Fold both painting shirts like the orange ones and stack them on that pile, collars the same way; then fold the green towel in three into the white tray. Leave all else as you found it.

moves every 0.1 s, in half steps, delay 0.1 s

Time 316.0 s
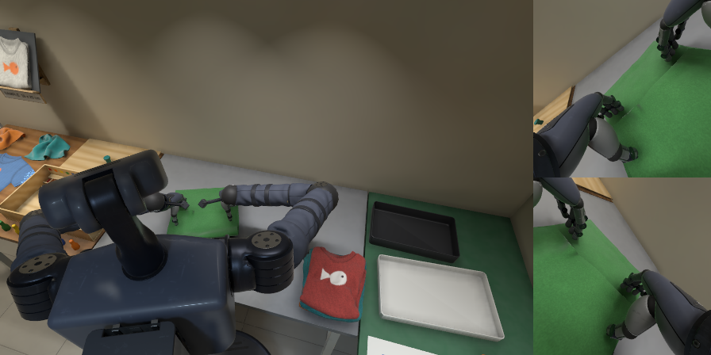C546 R456753440500600498470502595074t515502624i521592625m504592625r487592622l473592608e538681395 L408753436500600498486498401075t514498624i521409625m504408625r487408622l473410609e336684374

R500512500 L500510500
R500510500 L500510500
R499508498 L502510499
R499506498
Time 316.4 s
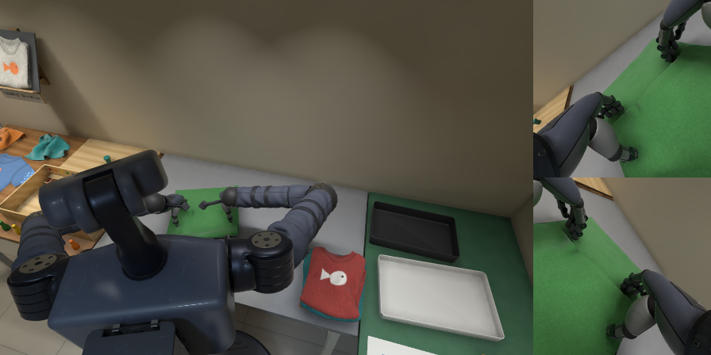C546 R456755440500600498470502595074t515502624i521592625m504592625r487592622l473592608e537683395 L408755436500600498486498401075t515499624i521409625m504408625r487408622l473410609e337685373

Rt501499500 L499504498t501499500
hold
Rm501500500
Lm500501501
Rt501497500i500502500m501502500r500502500l499503499 Lt501502500i500498500m501499501r500498500l499495498
R501502497t501496500 L501504497i500497500m501498501
Rt501496500i500502500m500503500r500502500l499503499 L500504496t501503500i499497500r500498500l499495498
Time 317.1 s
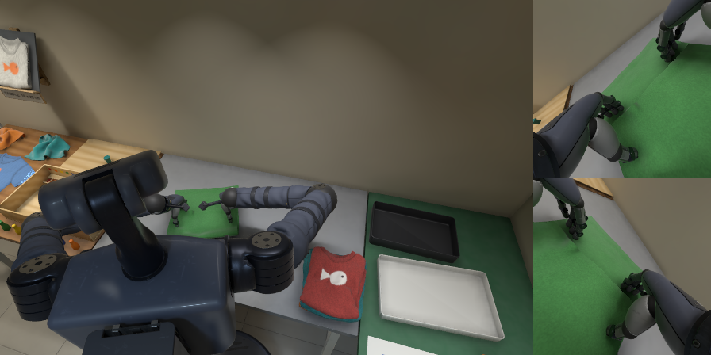C546 R455756440500600499470501595076t515502624i521593625m504593625r487593622l473593608e537683395 L408756436500600498486498401076t515499624i521408625m504408626r487407622l473409608e337686373

R503504496t501494500i500503500m500504501r500503500l500503499 L499504494t501505500i499495500m500496500r500497500l499495498
R503504494t501494500m500505501 L499504494i500497500m500496500
Rt501492499i500504500m500506500r500504500l500503498 L499506494t501508500i500497500m500493500r500496500l500494498
R502504495t500492499i500503500m499507500r500504500l500504498 L499506494
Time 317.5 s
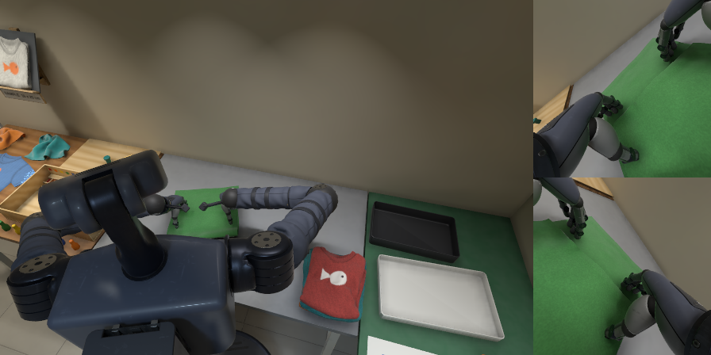C546 R456756439500600499470501595083t515498625i521596625m505596626r487596622l472596607e538683394 L408756435500600499486499401083t515501625i521403625m504404626r487404622l472405607e336686373

R503504494t500491498i500503500m499508499r500504500l500504498 L499504494500500500500t501509498i500497500m500492499r500496500l500496498
R503504494t500492498i500503500m499508499r500503500l500505498 L498506492t501510497i500497500m500490499r501496500l500496498
R503504496502500499500t500493498i500503500m500508499r500503500l499504498 Lt501510497i500497500m500490499
R503502496t500494498i500503500m500507500r500503500l499504498 L497504495t501509497i500498500m500493499r500497500l500498499e496496500
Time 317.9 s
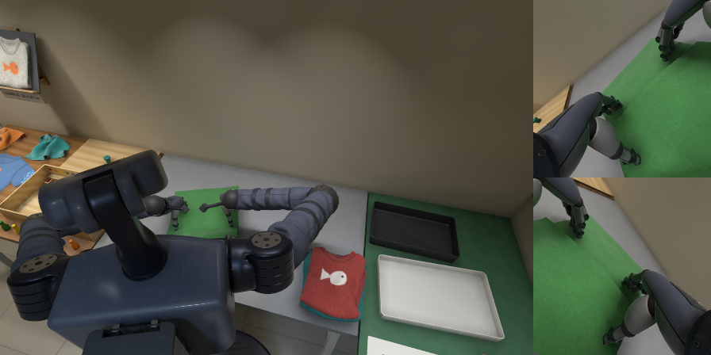C546 R456756438500600499470501595096t515489623i521601625m504603625r487601622l473600605e538683394 L408756434500600499486499401095t516508624i521399625m504397625r488399622l472399604e336686372

R503502494i500504499m500506500r501503500 L496504493t500508497i501497499m500494499r500497500l500498499e496496500
Ri500504499r501503500l500502499 L497504495i501497499
R503502496t500497498i500504498m500503499r500503500l500502499 L498504496502500499500t499504498i500496498m500495500r500497499l500498499
R503504496i500502499 L499504494i500495498m499497500
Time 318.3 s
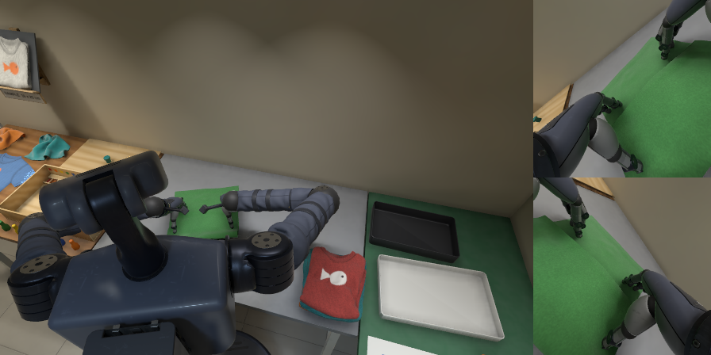C546 R456756437500600499470501595096t516485622i521605625m504609625r488605622l472603603e539684393 L408756433500600499486499401096t516516621i521397625m504391624r488396622l472397603e335686372

R501502497t500499499m500501500r500501500 Lt501500500i500495498r500498500
Rt502500500m500499500 L499502498t501497501m500500501
Rt502502501 Lt501496502m500502501
R500502500t503503501i500504499m500498501 Lt501495502i500496499m500503501
Rt502504501m500498501 Lt502495501i500496498m500504500
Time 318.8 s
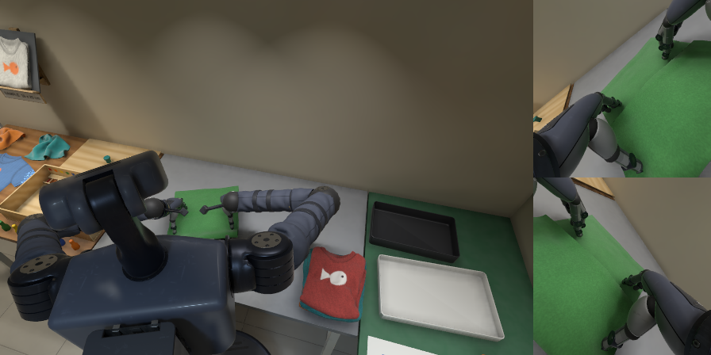C546 R457756437500600499470501595096t517484621i521603625m504610624r488607622l472604602e539684393 L408756432501600500486500401096t516515621i521395624m504389625r488393622l472396602e334686371

Rt502504501i500504499m500497501 Lt503495501i500499500m500504501
Rt502504501i500501500m500496501 Lt502495501i500501501m500504501
Rt502504501 Lt501495501i500502501m500504501
Rt502504501i500499500m501496500
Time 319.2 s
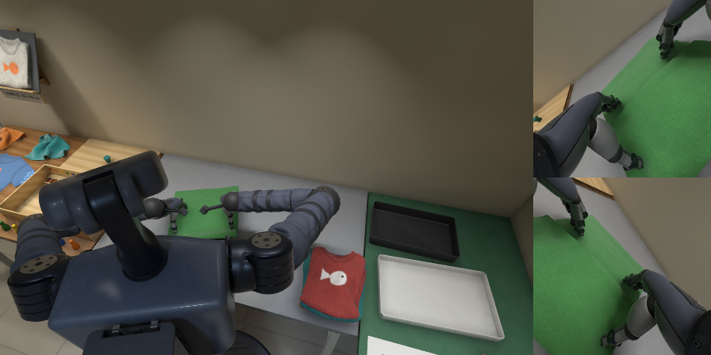C546 R457756437500600499470501595096t519487622i521607624m504609625r488607622l472604602e539684393 L408756432501600500486500401096t518512622i521392623m504391625r488393622l472396602e334686372

Lt500498500m500504500
Rm500497500 Lm500504500
Lt500498500
Lt500499501
R500500500m500497501 L500502500t500497501m500503501
R500496500 L500496500498500501500t499497501
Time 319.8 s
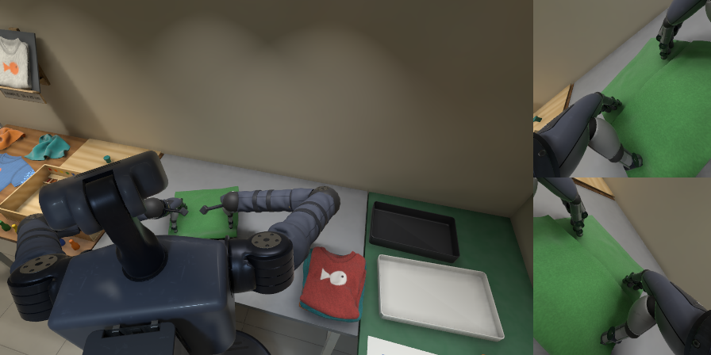C546 R457756437500600499470501595096t520490622i521606624m504606625r488607622l472604602e539684393 L408756432501600500486500401096t518510622i521395624m504394625r488393622l472396602e334686372

R498490501t501502501i500499501 L500492500i501500500r500501500
R499486503498500501500 L501488502t499499500i501500500
R499484503t499500501m499500500r500499500l500499500 L499484503t499499500i500501500m499500500r500501500
R500484500t497498500m500501499 L498484501498500501500t498502501i499499500m500498500
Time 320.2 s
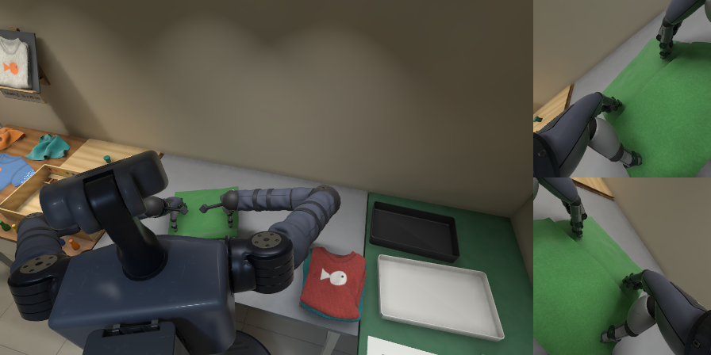C546 R457754437500600499470501595096t521491623i521606624m504603626r488607622l472604602e540683393 L408754432500600499486499401096t517507623i522396625m504397626r488394622l472396602e334685372

R500484500499500498500t497498500i500499500r500498500 L500484500i499499500m500499500r500501500l500501501
R499486503497500499500r500499500l501498501e497484508 L501484502498500501500t498502500m500499499
R497488504497500499500t499500500i500499500m500499500r500498500l501497502 L500488504t499500500i500501500m500501499r500502500
R500490504t497501500r500499500 L500490504497500499500
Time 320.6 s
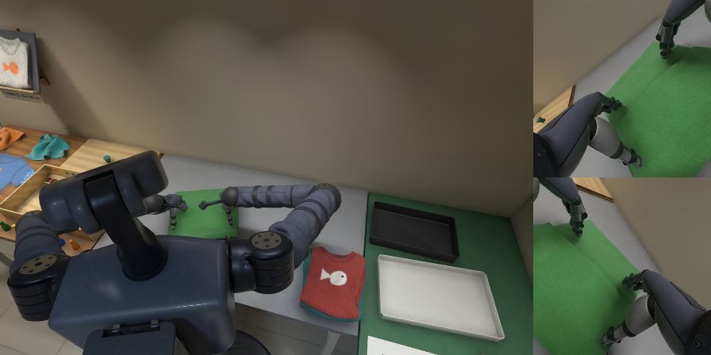C546 R457751437501600498469502595096t518490624i521604625m504604625r488605622l472603603e540681394 L408751433500600498486498401096t516509624i521397625m504396626r488395622l472397603e334683373

R500494504t498505501i500496501r500497500l500499501 L500494504t500497501r500503500l500502501
R499496507t498503501i500497501m500497500 L500496504t500492502i500499500m500501501
R498496510t500503501i500497501m500499500r500495500l500498501 L500496509t500496500i500497499m500503500l500499500
R498496513t500507502i500496501m500498501 L500496513t500497500i501499499m500505500r500504500l499500500
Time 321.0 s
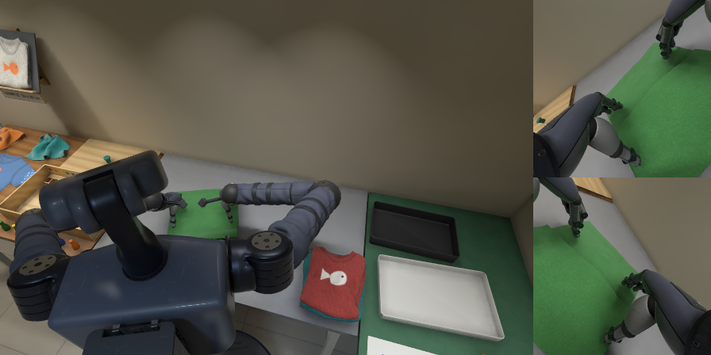C546 R456749438501600497470503595093t515493624i521601625m504602625r488602622l472601604e539679395 L408749434500600496486496401092t515506625i520401626m504397625r488398622l472399604e334682373

R499498514t500502500i500498500m500497500r500498500 L499498516t500498499i500501499l500506503
R499498519t500502499i500496499m500495500r500496500l500499501 L499498519i500504500m500505500r500504500l500505502
R499498523t500500499r500496500 L499498523t500496500i500504500m500505500r500504500l500505502
R498498526t500502499i500496500m500495500r500496500l500498501 L498498526t500496500i500505500m500505500r500504500
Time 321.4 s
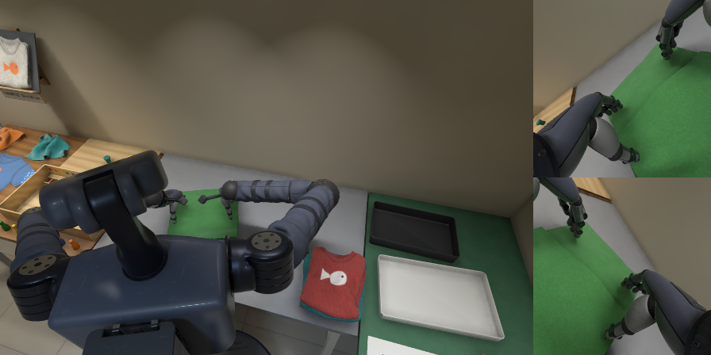C546 R456749442501600497470503595086t515497625i521597626m504599625r488598622l472598605e538679396 L407749437500600496486496401085t515502624i521402625m504402625r488402622l473404607e335682374

R498498530t500504500i500494500m500495500r500496500l500495502 L497498529t500495500i500504500m500505500r500504500l499502501e511490512
R497498533t500505500m500495500r500496500l500495502 L498498530t500496500i500504500m500505500r500504500
R495498534t500505500i500495500m500495500r500495500l500497501 L499498532t500495500i500504500m500505500r500504500l500502500
R496498536t500505500i500496500m500495500r500495500l500496501 L498498535i500504500m500505500r500504500
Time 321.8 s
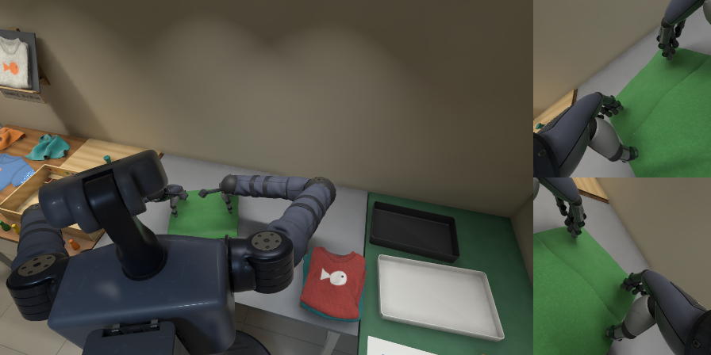C546 R455748448501600497470503595076t515501624i521590625m504593625r488592622l473593608e536678397 L407749444500600496486496401073t515497624i521408626m504409625r488407622l472409609e338680377

R497498538t500505500i500495500m500495500r500495500l500494501 L497498538t500495500i500504500m500505500r500504500l500504500
R497500538500500500500t500505500i500496500m500495500r500495500 L497500538i500504500m500504500r500504500
R497500538t500505500i500495500m500495500r500495500l500496500 L497500538t500496500i500504500m500505500r500504500l500503500
R497498538t500504500m500495500e480492513 L498498535t500496500i500504500r500505500l500502500
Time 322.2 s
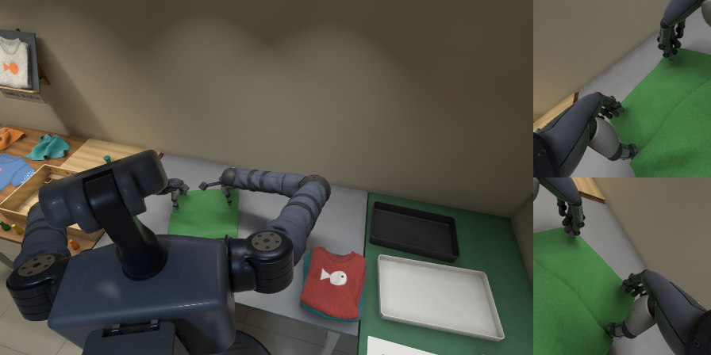C546 R455748456501600497469504595064t515507624i521585625m504586625r488586622l473586609e532678399 L406748452500600496486496401063t515492624i521413626m504415625r488412622l473414609e341680380

R497498538t500504500i500496500m500495500r500496500l500497500 L498498535t500496500i500504500m500504500r500505500l500503500
R496500536t500504500 L498500535t500496500i500504500r500505500
R498500535t500506500i500497500m500499500r500496500l500496500 L498500535t500496500i500505500m500503500r500505500l500503500e518490513
R497498533t500502500m500498500 L499498532t500498500i500501500m500501500
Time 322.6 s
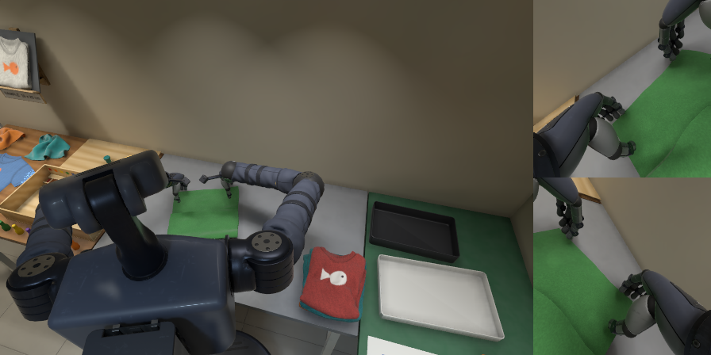C546 R454748465501600496469504595053t515512624i521580625m504581625r488581622l473583609e527677402 L406748460500600496486496401053t515487624i521418626m504420625r488418622l473417609e345680383

R498498530t500501500m500499500r500497500l500497500 L497498529t500493500i500504500m500503500r500503500l500503500
R498500526t500507499i500495499m500496499 L498500526t500499500i500501500m500501500
R499500519t500502500i500499500m500499500 L497500520t500492499i500506499m500503499
R498500510t500510499i500495500m500497500 L500500509t500501500i500501500m500501500
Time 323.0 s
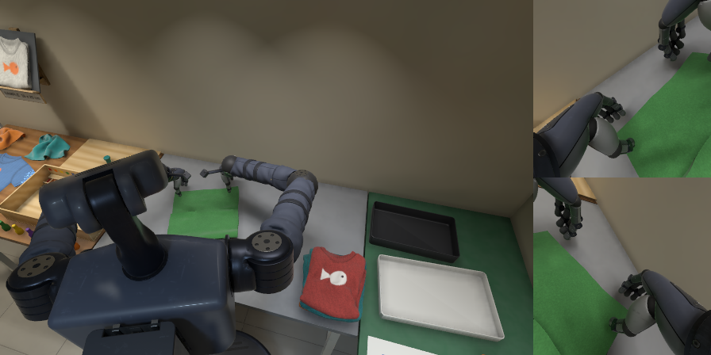C546 R453748471501600496469504595047t515516624i521577625m505579625r488578622l473579609e523677403 L405748466500600496486496401045t515482624i521422626m504422625r488422622l473420609e350678385

Rt500498500i500501500m499499500
Ri500501500
hold
hold
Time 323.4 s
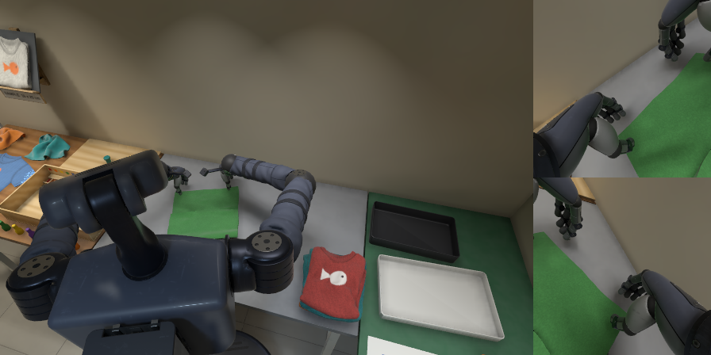C546 R453748473501600497469503595042t515519624i521576625m504576625r488577622l473579609e522677404 L405748468500600496486496401044t515482624i521423626m504423625r488423622l473421609e351678386

hold
L498500501
hold
hold
R500506500 L500508500
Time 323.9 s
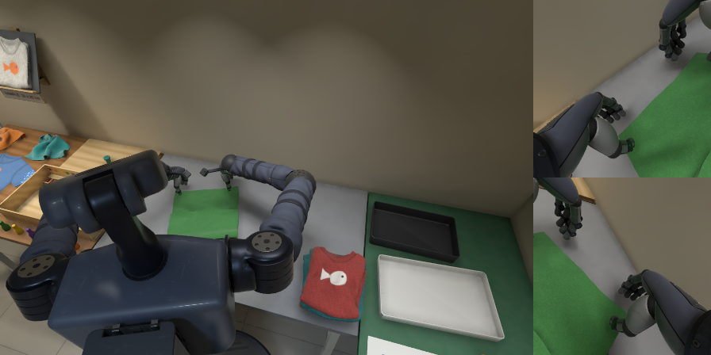C546 R453748473501600497470503595045t515517624i521577625m504576625r488577622l473579609e522677404 L405748468500600496486496401045t515483624i521423626m504423625r488423622l473421609e350678386

R500514500 L502514499
R501520497 L501520497
R501522497 L501522497
R501522497 L501524497
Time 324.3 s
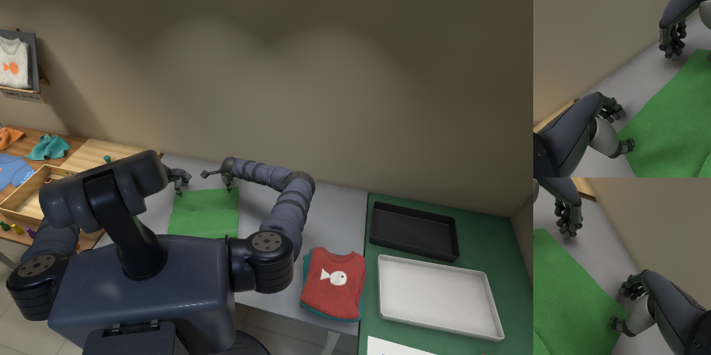C546 R453751472501600497470504595045t515517624i521577625m504576625r488577622l473579609e522678403 L405752467500600496486496401045t515483624i521423626m504423625r488423622l473421609e351680386

R501522497 L502522499
R501520497 L500520500
R499516498 L501516497
R499510498 L501508497
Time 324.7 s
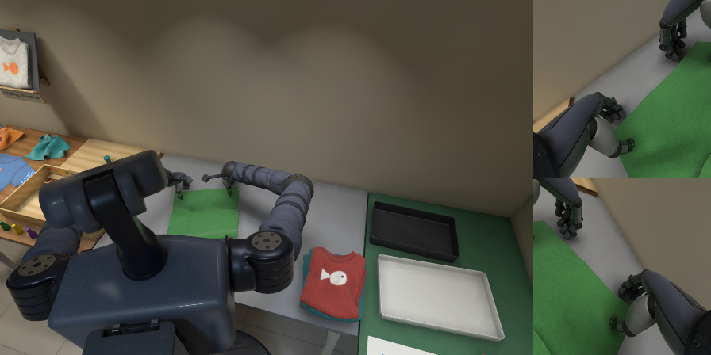C546 R453756472501600497470504595045t515517624i521577625m504576625r488577622l473579609e521681403 L405756467500600496486497401045t515483624i521423626m504423625r488423622l473421609e353683385

L499506498i501500500
R500504500
Rt500500501 Lt500501500i501501500
Rt500504501i500497501m500496501r499496500l500495500 Lt500496500i500504500m500504500r500504500l500505500
Rt500505500i500496500r499495500 Lt500495500i500505500m500505500r500505500l500506500
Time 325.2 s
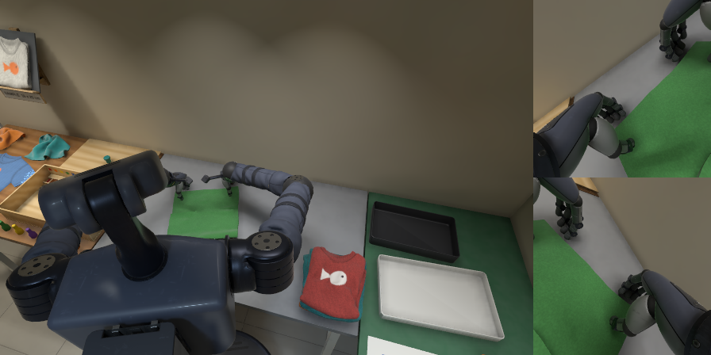C546 R453756472501600497469503595044t515517624i521577625m504576625r488577622l473579609e520681403 L405756467500600497486497401044t515483624i521423625m504423625r488423622l473421609e353683385

Rt500505500i500495500m500495500r500495500l500496500 Li500505500m500505500r500505500
Ri500498499m500499499r500494500l500495500 Lt500496500i500502500m500501500r500505500l500504500
Rt501512498i500495499m500497499l500495500 Lt501487498i500506499m500503499r500505500l500504500
Rt502520495i500491498m501496498r500496500 Lt502479495i500511498m500505499l500504500
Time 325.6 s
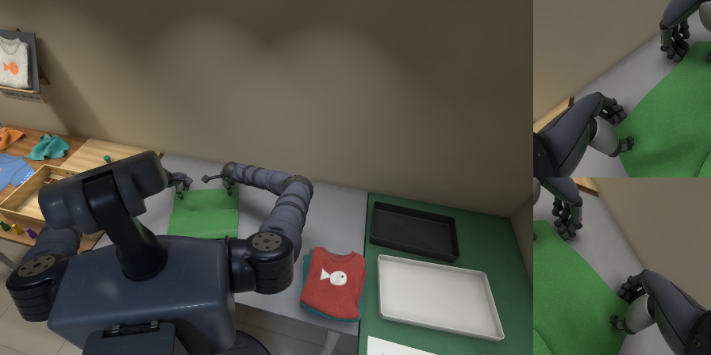C546 R453756472501600497470503595037t515520625i521572625m504572625r487570622l472572609e520681403 L405756467500600497486497401037t515479624i521427626m504428625r488430622l473428609e353683385

Rt502521495i500490499m501495499l500498500 L500506500t502479495i500512498m500506499r500503500l500503500
Rt501515496i500492499m500495499r500497500l500497500 Lt501485496i500509498m500506499r500504500l500504500
Rt501509498i500494499m500495500r500496500l500496500 Lt500492497i499507498m500505499r500505500l500505500
Rt500506499i500494499m500495500r500496500l500495500 Lt500494499i499506499m500505500r499505500l500505500
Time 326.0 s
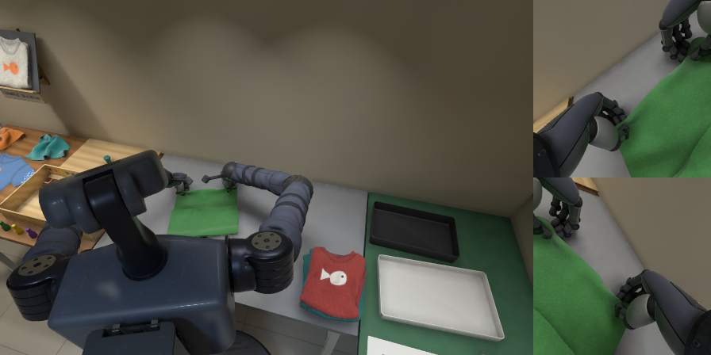C546 R453757472501600497470503595008t517541620i521563624m504566624r487566622l472568609e520682403 L405757467500600497486497401006t517458620i521439623m504435624r488435622l473432609e353683385

Rt500506499i500494499m500495500r500496500 Lt500495499m500504500
Rt500506498i500493498m500495499r500496500l500496500 Lt500494499i500506499m500504500r500503500l500503500
Rt500507498i499492498m500495499r500496500l500497500 Lt500493497i500508498m500504499r500503500l500503500
Rt500508497m500495499l500497500 Lt500492497m500504499r500503500l500504500
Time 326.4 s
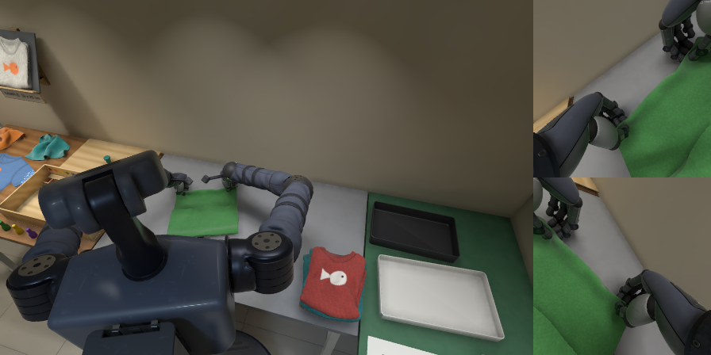C546 R453757472501600497469503595004t517543620i521561624m504562624r487561622l472563609e520682403 L405757467500600497486497401003t517457621i520440624m504439624r487439622l473437609e353683385

Ri499492498r500498500 Lm500504499r500503500
Ri500491498m500495499r500498500l500498500 Li500508498
Rt500509497 Lt500491497i500509498l500501500
Ri500491497r500498500l500498500 Lm500504499r500501500l500501500
Rt500511496i500490497m501495498r500498500l500498500 Lt500490496i500510497r500502500
Lt500489496m500505499l500502500
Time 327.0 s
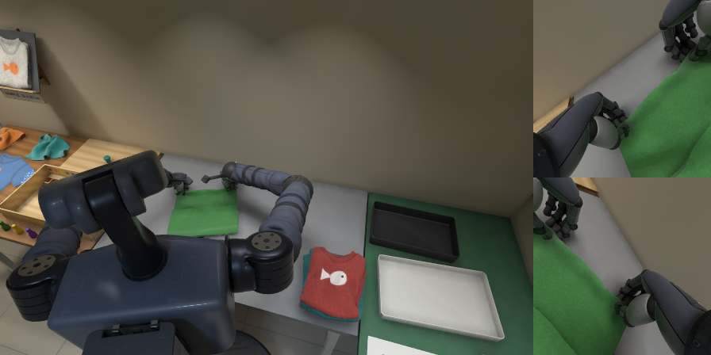C546 R453756472501600497469503595002t517543621i521560625m504560625r487557622l472559609e520682403 L405757467500600497486497401002t517457621i521440625m504441624r487443622l473441609e353683385

hold
Rm500494498r500499500l501499500
R500498500 L499500498t500488496i499511497r500501500l500501500
R502492499e504490503 L499494498m501505498
R501486497t500512495i499489496r500499500l500499500e506486503 L499486498t500488495r500502500l500501500
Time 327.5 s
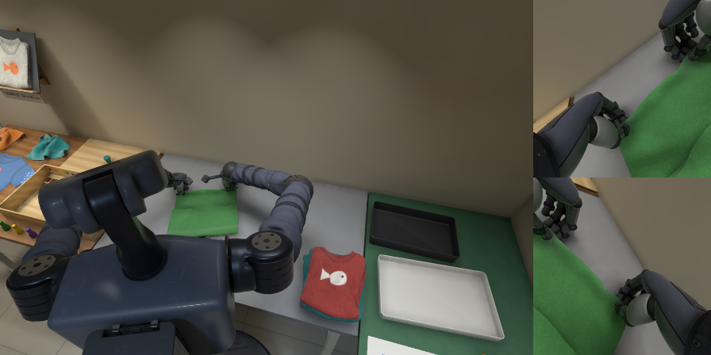C546 R453756472501600497470503595001t518543621i521560625m504558625r487555622l473557609e520681403 L405756467500600497486497401001t517457622i521440625m504441625r487445622l473443609e353683385

R500482496 L501480497t500487495i500512496m500506498l500502500
R500476496 L500476496
R501474493 L501474493i500513496
R501472488503500501500 L501472488503500501500m501506497r500501500
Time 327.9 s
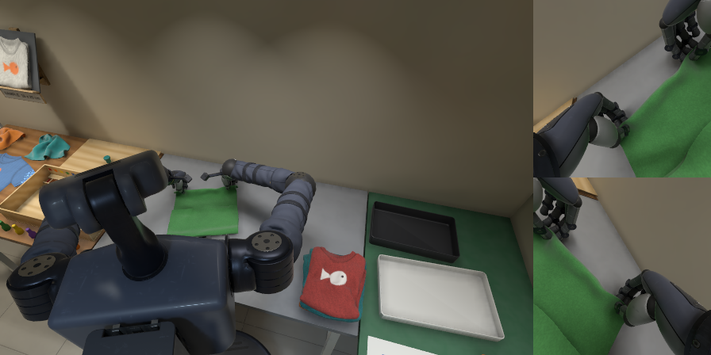C546 R453752471501600497470503595001t518543621i521560625m504558624r487555622l473556609e522679403 L405752466500600497486497401001t517457622i521440626m504442625r487447622l473445609e351681385

R501470486505500502500 L501470486505500502500t500486494e479482495
R501466481507500501500 L503466480507500501500m501507497r500501500l500501500
R499466473509500500500 L504466473510500502500i499513495
R501468468512500501500 L503470467512500501500
